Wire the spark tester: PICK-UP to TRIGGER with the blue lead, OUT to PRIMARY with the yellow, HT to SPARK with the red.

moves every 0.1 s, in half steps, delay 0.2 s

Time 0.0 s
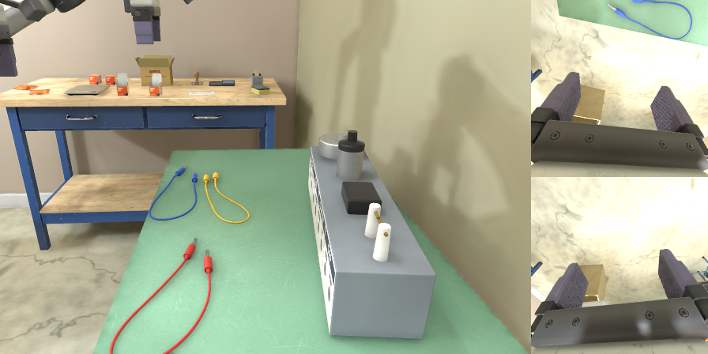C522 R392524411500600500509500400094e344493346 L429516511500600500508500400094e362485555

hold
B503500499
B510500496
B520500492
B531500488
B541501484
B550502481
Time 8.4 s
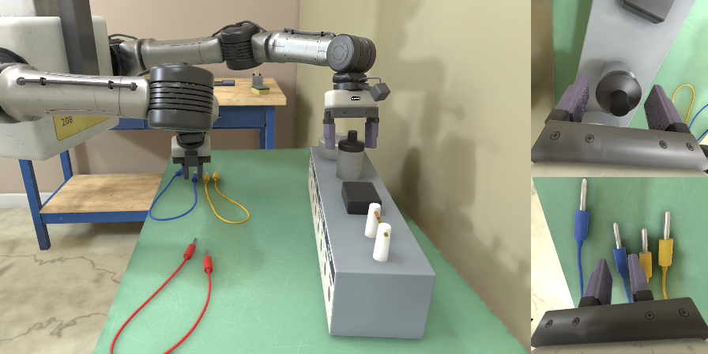C522 R453602501495594534599500515025e468531409 L545564443503597474401500486074e487520514

hold
hold
hold
R502500499500500500475 L501500502500500500460
R504502500 L501500502500500500460
L502500499500500500460
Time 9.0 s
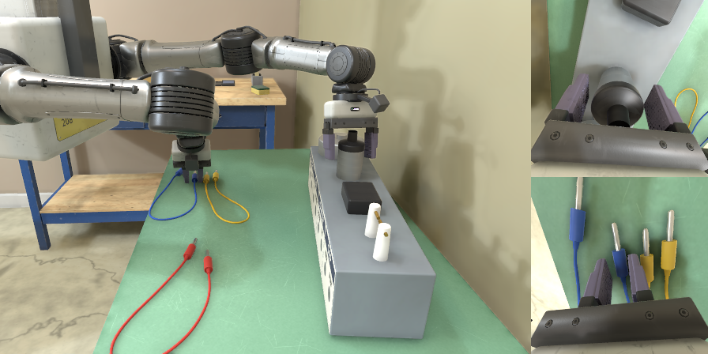C522 R453603501495594534599500515025e468532410 L545566443503597474401500486074e487521514

hold
hold
L498500501500500500460
L498500501500500500460
L496500500500500500490
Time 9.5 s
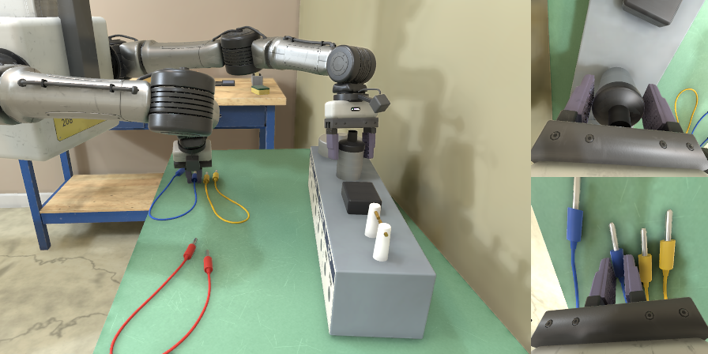C522 R454603501495594534599500515014e468532409 L545566443504597474401500486053e487521513

L496500500500500500490
L496500500500500500490
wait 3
R496500500
R494500501
hold
hold
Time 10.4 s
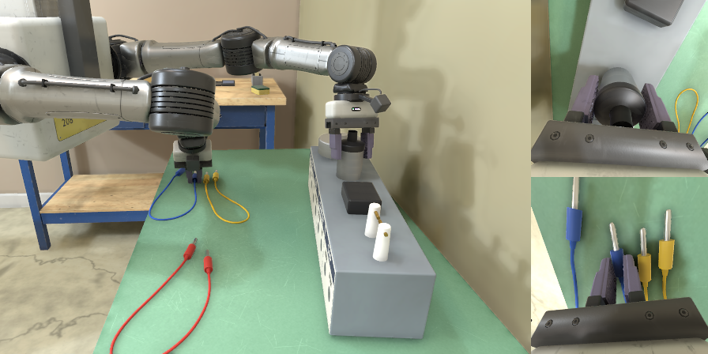C522 R454603501495594534599500515014e468532410 L545566443503597474401500486052e487521513

hold
R498490501500506500500
R501478497500512500500
R508460486500522500500
R517448471500530500500
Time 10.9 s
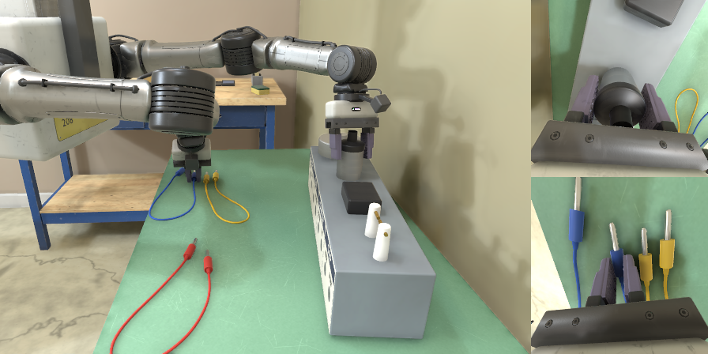C522 R454601501496594534599500511014e468531409 L545566443503597474401500486052e487521513

R528448454501536502500
R537460442500538500500
R539472434500540500500e481472434
R540478431500540500500
R541484430500540500500
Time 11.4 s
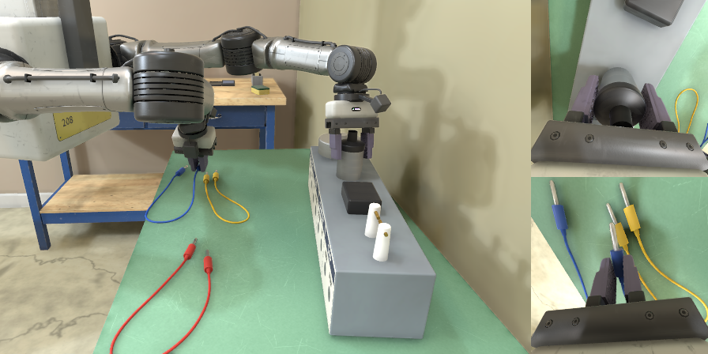C522 R461590489507594534598500480014e465523395 L545566443503597474401500486052e487521513

R542488432498538501500
R542490432498538501500
R544490430500538500500
R543492429500540500500
R543494429500540500500e471488452
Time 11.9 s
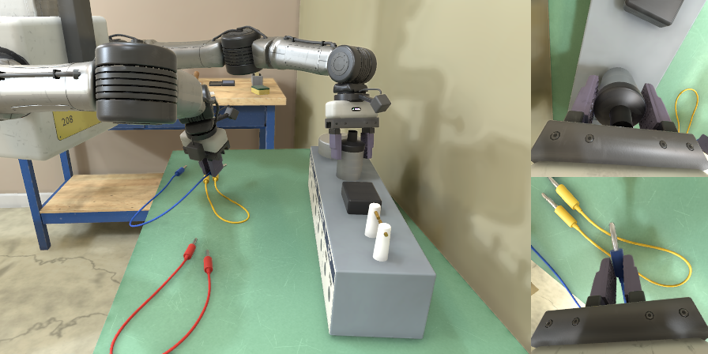C522 R473586470518594529585500448014e458520379 L545566443504597474401500486052e487521513

R543496429500540500500
R543496429500538500500
R543500429500538500500
R546500429500538500500
R546502429500540500500
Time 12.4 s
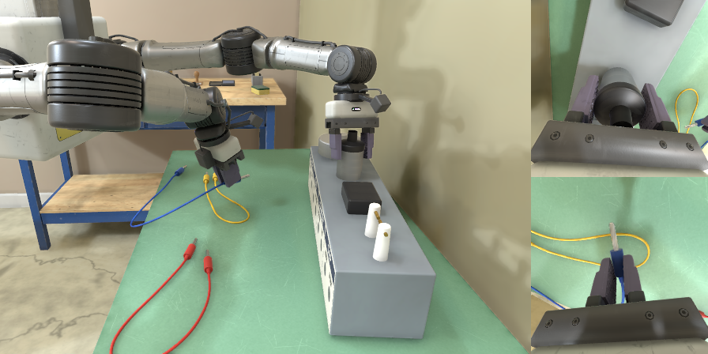C522 R485585452527594522562500421014e450519367 L545566443504597474401500486052e487521513

R546504429498540501500
R547506431498538501500
R548508433500538500500e485498483
R547512436499540498500e490504487
R550514436499540498500e491506489
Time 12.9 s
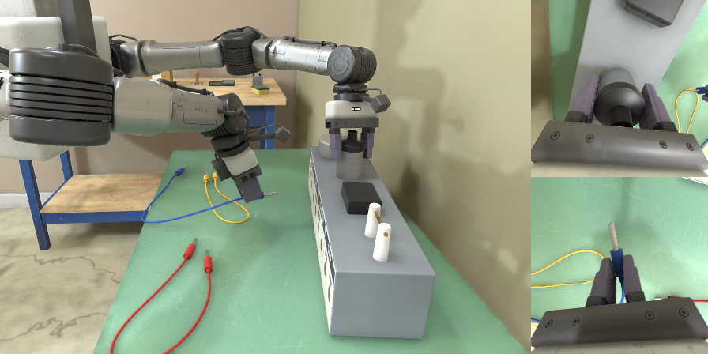C522 R497586434532594511531501405014e445520360 L545566443504597474401500486052e487521513

R551522442500538500500 Le499494503
R548526452500534500500
R537524472500526500500
R524520490500518500500
R511510498
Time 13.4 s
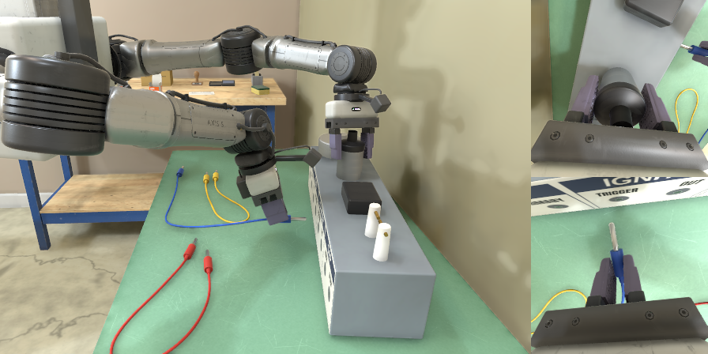C522 R510591420534594500500500400014e445523360 L545566443504597474401500486052e486521513

hold
hold
hold
R504502502 L496502500
R508504502
R510504501 L496504500
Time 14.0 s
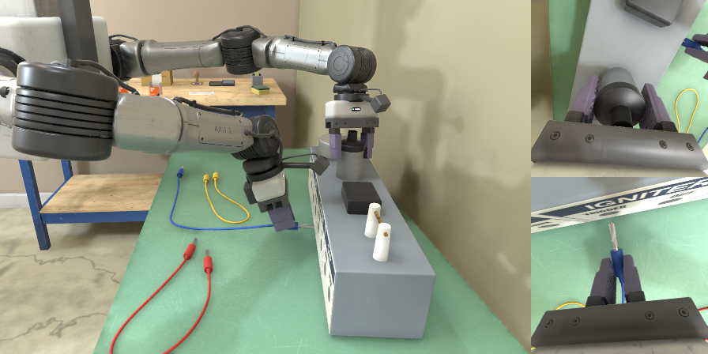C522 R512592420534594499496500400014e446524361 L545566443504597474401500486052e486521513

R510502501
R512500500
R514500501
R517500501499500498500 L496506500500502500500
R520500502 L494510501500504500500
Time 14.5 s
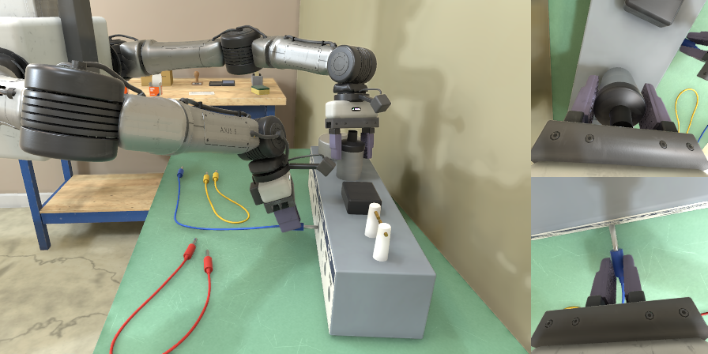C522 R515593420534594499496500400014e448525362 L545566443504597474401500486052e486521513

R522500501 L491512501500506500500
R522498501501500497500 L488516500
R514498501 L488516500500508500500
R512498500
R506498501
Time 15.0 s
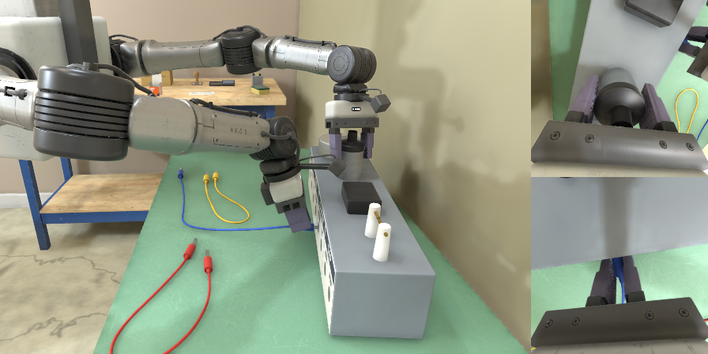C522 R520593420534594499496500400014e450526365 L545566443504597474401500486052e487521514

hold
hold
R506498501
R510498501
R510498501
hold
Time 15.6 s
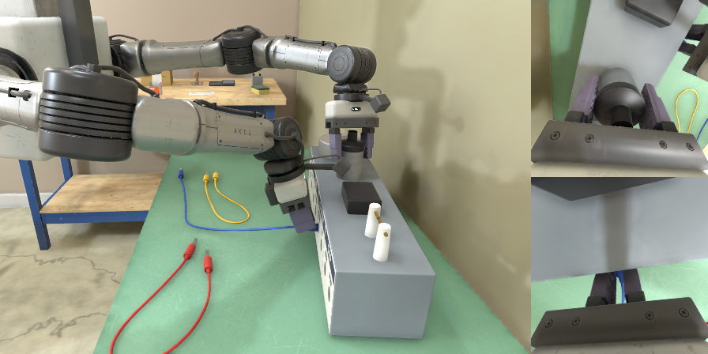C522 R522593419534594499496500400014e450526365 L545566443504596474401500486052e487521514

R506498501 L491510501503504501500
R503500501500500500500 L496506500503502501500
R501500502
L496504500
hold
hold
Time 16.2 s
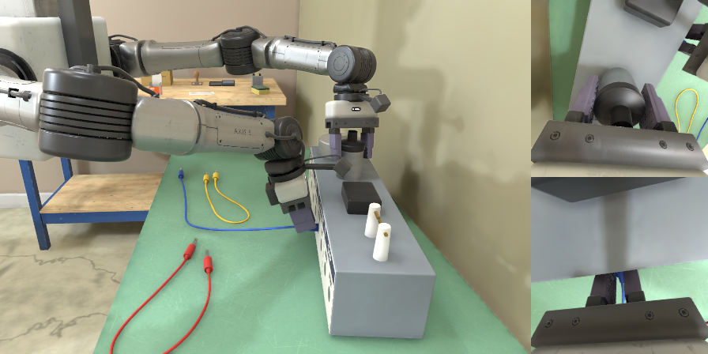C522 R522593419534594498496500400014e450526365 L545566443503597474401500486052e486521513

R499500503500500500515 L497504499500500500500
R498500501
L500504500
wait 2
R498500501
hold
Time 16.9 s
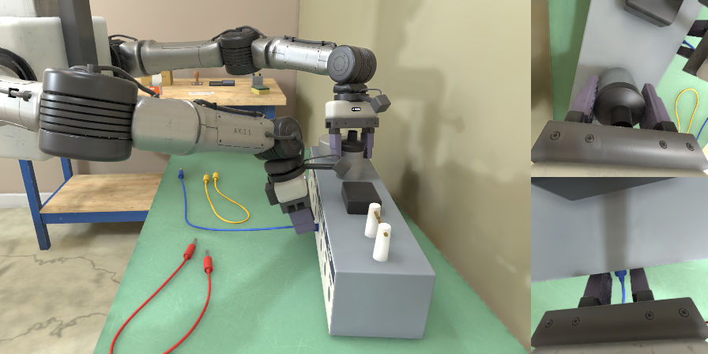C522 R521593420534594498496500400029e450526365 L545566443504597475401500486052e486521513

hold
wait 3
R502500499
hold
hold
hold
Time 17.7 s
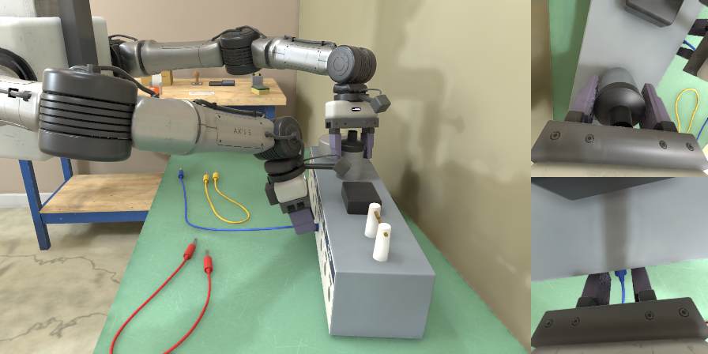C522 R522593420534594498496500400029e450526365 L545566443504597474401500486052e486521513

R496490500500494500500
R489478505500488500500
R473462517502478499500e487470487
R454454533500468500500e481466481
R442458547500462500500e484470486
R436472560500460500500
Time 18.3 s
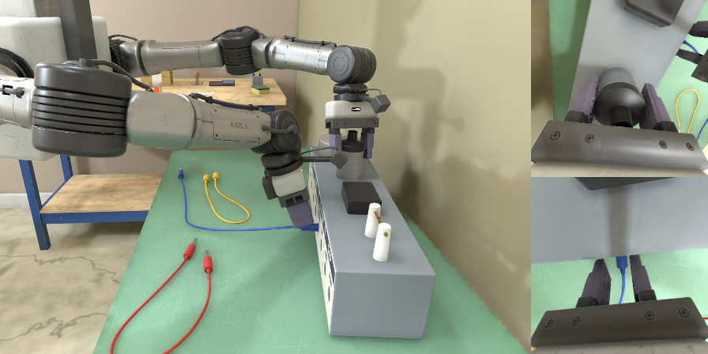C522 R518587422534594503508500400029e447521363 L545566443504597475401500486052e486521513

R436482568500460500500
R436486572500460500500
R437494574501460502500
R437496574501460502500
R439498573501460502500e519492526
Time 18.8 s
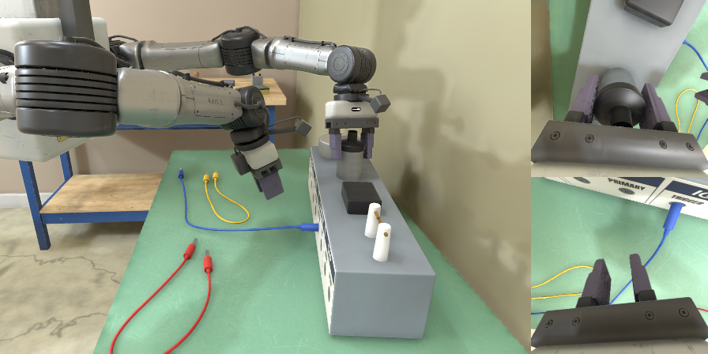C522 R502581438532594514542499409029e447518363 L545566443504597474401500486052e486521513

R439500573500460500500
R439502573500460500500
R437504574500460500500
R439504576501460502500
R439504576501460502500
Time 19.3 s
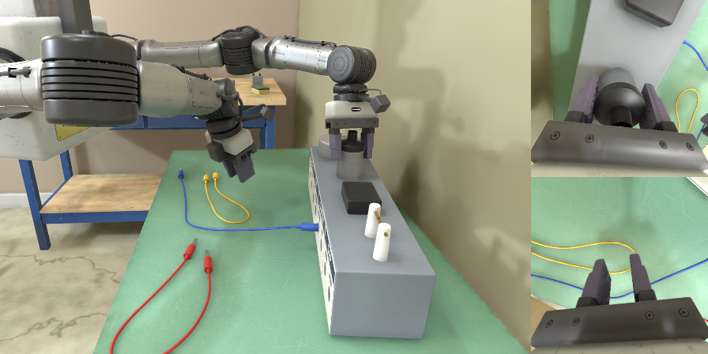C522 R486581457524594524571500430029e453518371 L545566443504597474401500486052e486521513

R440506575500460500500e529500550
R439508573500460500500e529498558
R439508573500460500500
R439508573501460502500
R439510573501460502500
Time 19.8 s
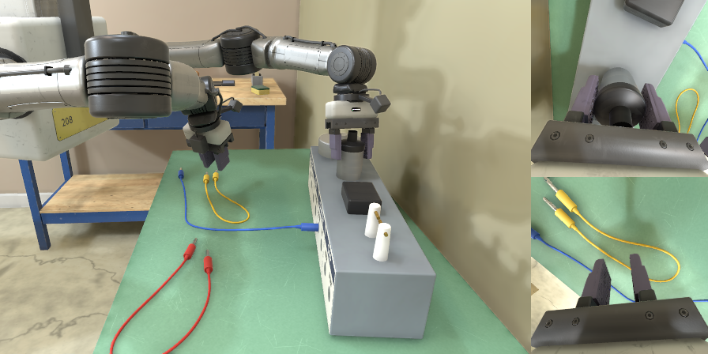C522 R470582476514594531591500460029e460518385 L545566443504597475401500486052e486521513

R439514573500460500500
R441516572500460500500
R440518570500462500500
R440520567500462500500e517514577
R446522561500464500500e512514573
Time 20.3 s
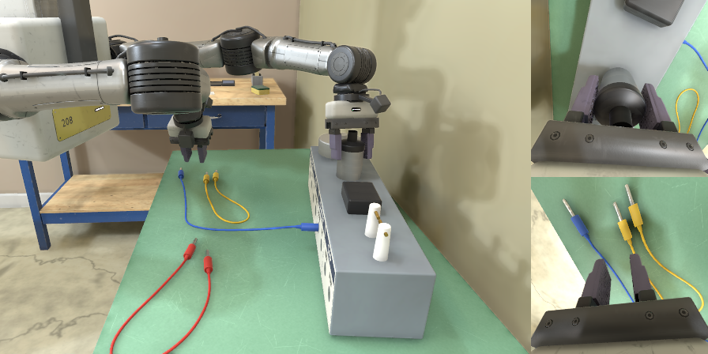C522 R454586495502594534600500495029e467522403 L545566443504597475401500486052e486521513

R461520547501472502500e508514554
R475514527501482502500
R488506512
hold
hold
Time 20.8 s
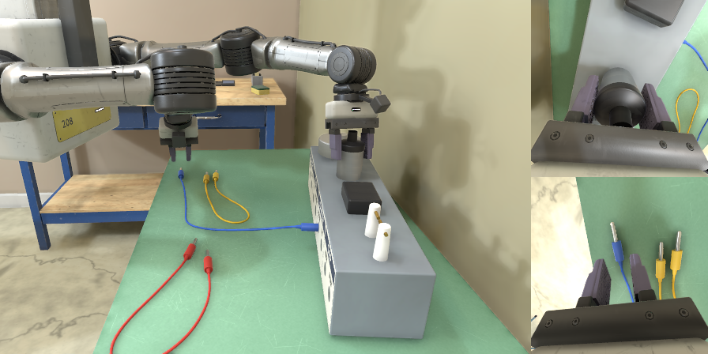C522 R444590507493594533598501519029e468525416 L545566443504597475401500486052e486521513

hold
hold
R497516499
R496534500
R496544500
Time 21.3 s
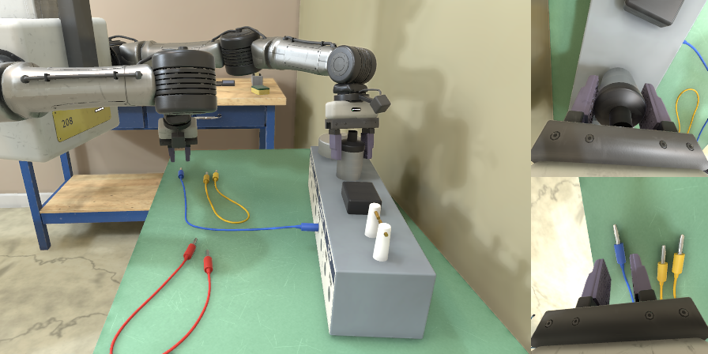C522 R444591507493594533598500519029e468526416 L545566443504597474401500486052e486521513

R500542500502498499500
R500538500
R500532500
R499522498
R500512500
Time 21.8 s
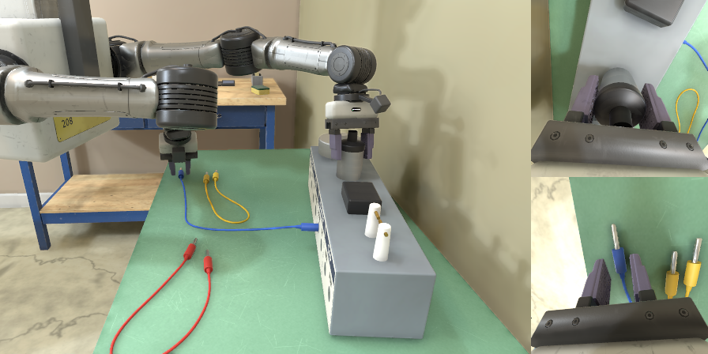C522 R443601507493594534598500520029e469533417 L545566443504597475401500486052e486521513

R500506500
hold
hold
hold
R500500500500500500471
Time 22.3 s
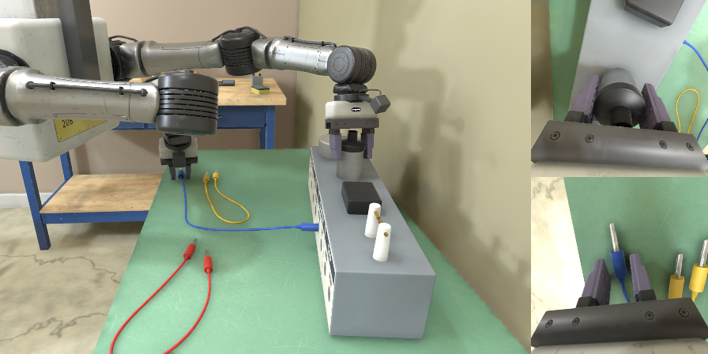C522 R443603507493594534598500520029e469534417 L545566443504597475401500486052e486521513

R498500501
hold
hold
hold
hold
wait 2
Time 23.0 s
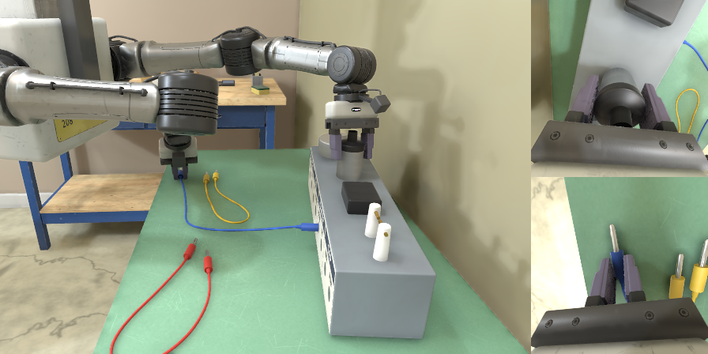C522 R443603507493594534598500520014e469534417 L545566443504597475401500486052e486521513

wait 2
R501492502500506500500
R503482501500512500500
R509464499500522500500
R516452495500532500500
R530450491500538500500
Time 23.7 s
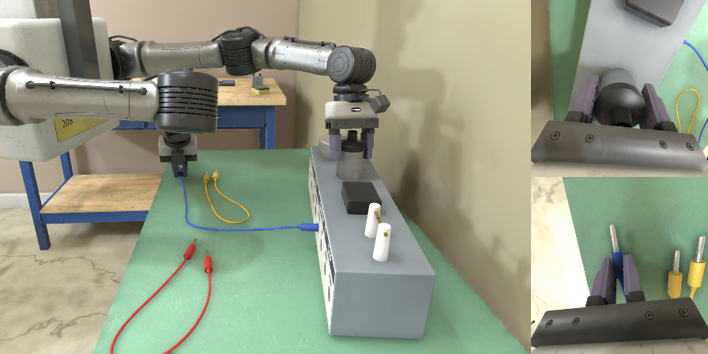C522 R444600507496594534599500512014e469532417 L545566443504597475401500486052e486521513

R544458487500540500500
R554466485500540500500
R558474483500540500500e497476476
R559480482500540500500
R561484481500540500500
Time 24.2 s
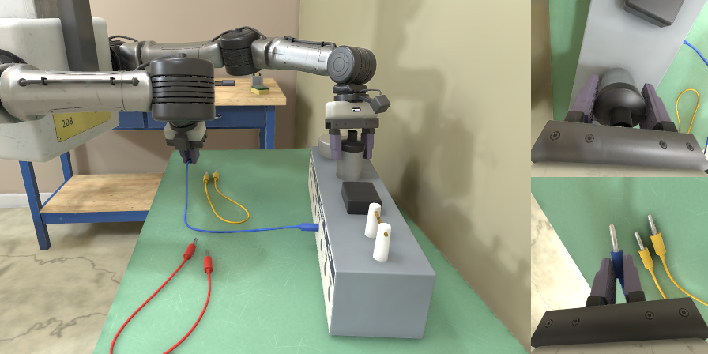C522 R455589504508594534597500477014e468526411 L545566443504597475401500486052e486521513

R561488481500540500500
R561488481500540500500
R563492480500540500500
R563494480499540498500
R563496480499540498500e499492494
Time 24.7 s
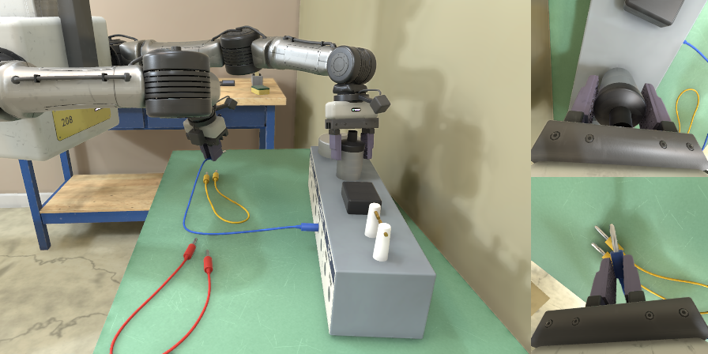C522 R471586499519594529583501444014e467524406 L545566443504597475401500486052e486521513

R564496482500540500500e499492498
R563498480500540500500
R561500481500540500500
R561502481500540500500
R561504481500540500500
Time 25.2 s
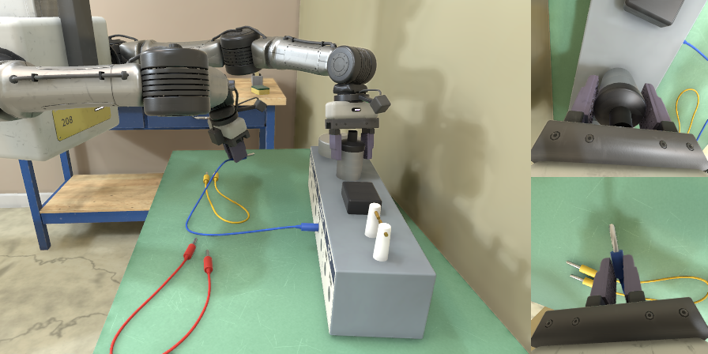C522 R487585494528594520557500418014e467524405 L545566443504597475401500486052e486521513

R561506481499540498500
R562508483499540498500
R561514484500540500500e502506515
R559518485500540500500e503506520
R556522484499538498500
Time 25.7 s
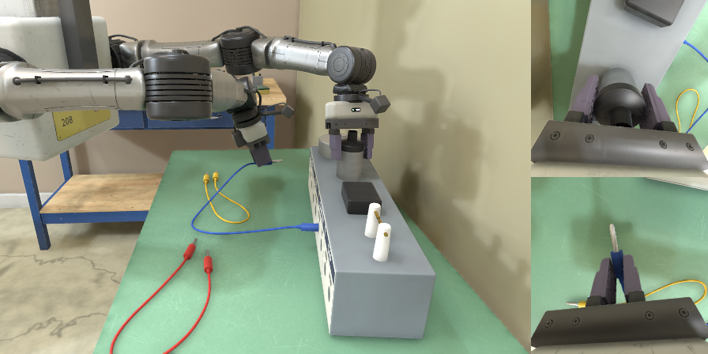C522 R503587489533594508525500403014e468526408 L545566443504597474401500486052e486521513

R549524488501536497500
R536522494502528499500
R522514498500516500500
R509508499500508500500
R503502498
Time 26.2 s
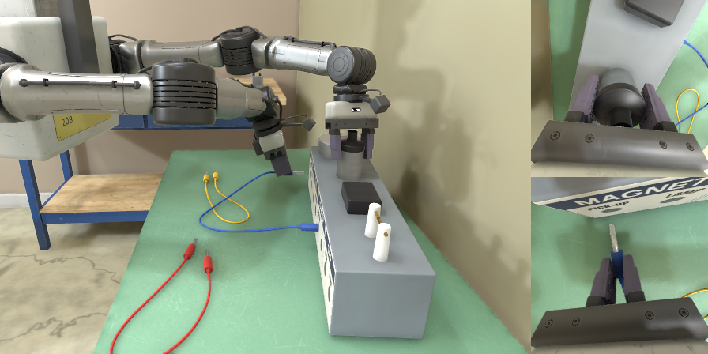C522 R514592487534594499498500400014e468530414 L545566443504597475401500486052e486521513

hold
hold
R503500501
R507498500
R512498500
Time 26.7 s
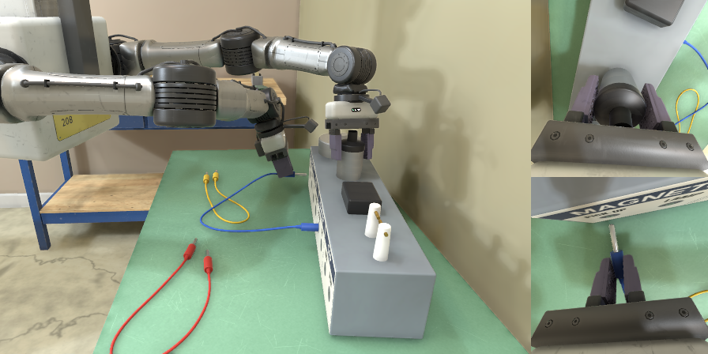C522 R515593486535594499496500400014e468530414 L545566443504597475401500486052e486521513

R513498502
R514500501
R516500499
R522498501 L498504501498498501500
R522498501499498498500 L496508500498494501500
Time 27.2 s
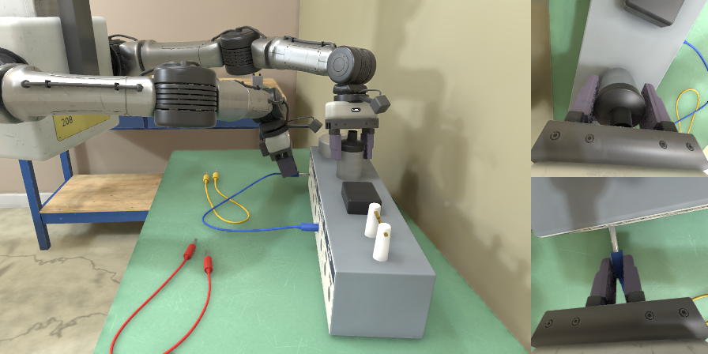C522 R519593486534594499496500400014e468531415 L545566443504597475401500486052e486521513

R523498500 L496512500500492500500
R523498500501500497500 L496516500501490502500
R523498500 L494516501
R529498501
R522496501
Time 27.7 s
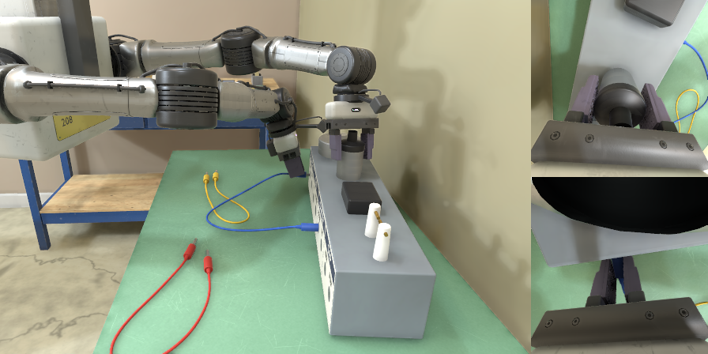C522 R523593486534594499496500400014e469532417 L545566442504597474401500486052e487521514

hold
R507498500 L496510500501494502500
R503498501 L498504501501500502500
L498502501
hold
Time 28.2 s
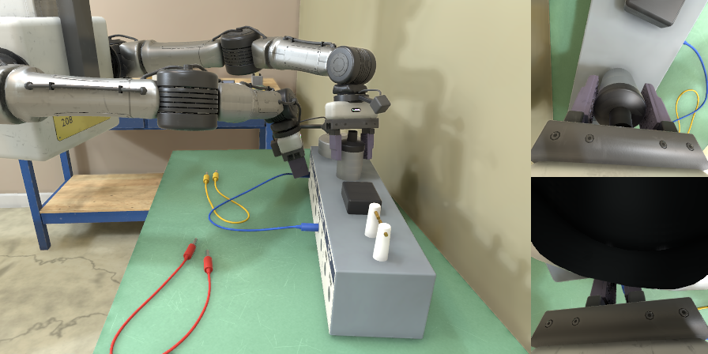C522 R525593486534594499496500400014e469532418 L545566442504597474401500486052e486521513

R501498502500500500500
hold
hold
R501498502499500498510
R501498502499500498508 L500500500
hold
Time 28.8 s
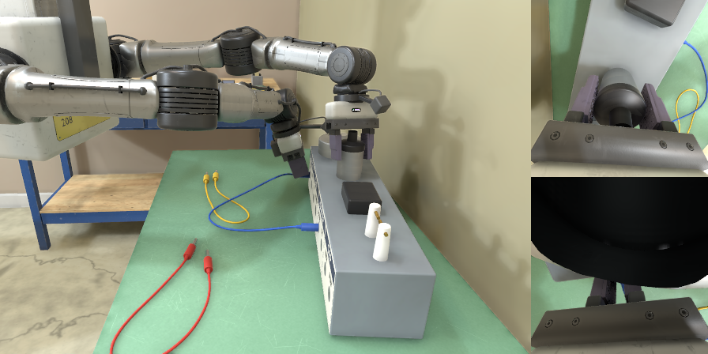C522 R525593486534594498496500400014e469532418 L545566442504597475401500486052e486521513

R501498502502498499500
hold
R499502498500500500500
hold
hold
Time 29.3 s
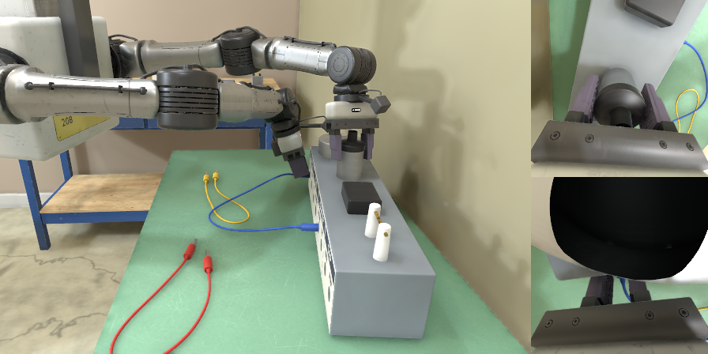C522 R525593486535594499497500400022e469532418 L545566442504597475401500486052e486521513

hold
R496494500500494500500
R492488503500488500500e500486488
R483478503500478500500e498478482
R474472504500468500500e499478475
R464474506500462500500e497480469
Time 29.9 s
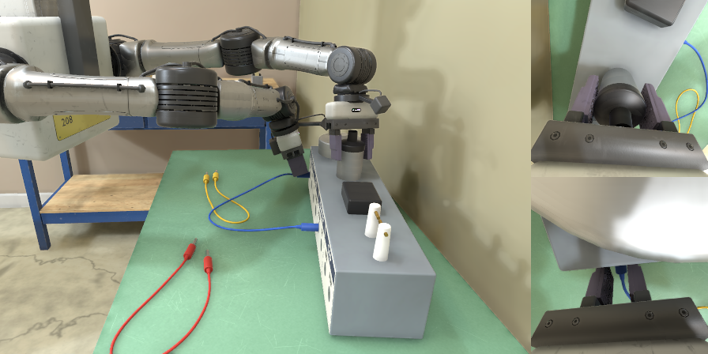C522 R523590487535594502505500400022e469530416 L545566442504597475401500486052e486521513

R456484508501460502500
R454492512500460500500
R453498515500458500500
R450502519500458500500
R451504516501460502500
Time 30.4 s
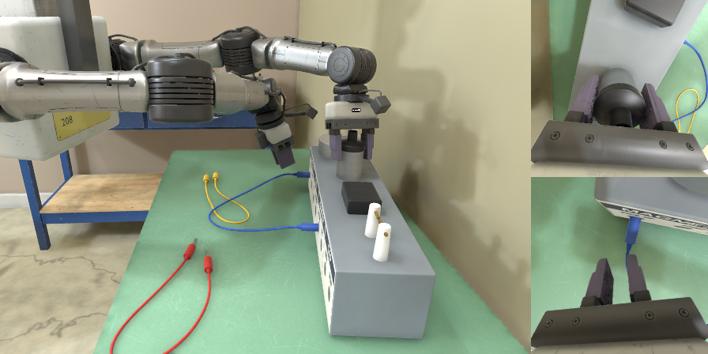C522 R512586489532594514540500408022e468527408 L545567442504597475401500486052e486521513

R451504516500460500500
R452504518500460500500
R450506519498460501500e499498494
R452506518499460503500e499498494
R452506518500460500500
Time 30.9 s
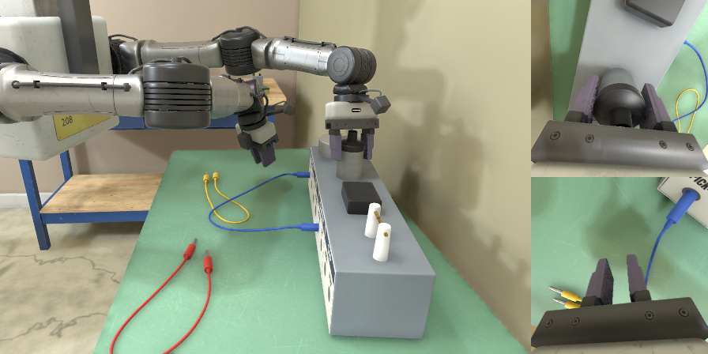C522 R499587494525594524570500428022e467528405 L545567442504597475401500486052e486521513

R452506518500460500500
R450506519500458500500
R452504518501458502500
R451504516501460502500
R451506516500460500500
